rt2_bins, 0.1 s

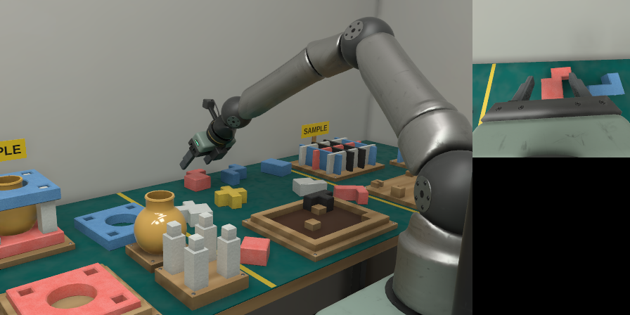R 802 -91 72, 71 5 -71, 6 -100 0, 71. Base. Camera -258 638 440, 75 -61 -27, -63 -78 2

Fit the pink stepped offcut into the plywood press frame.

0 128 129 126 128 128 128 90 128 128 128
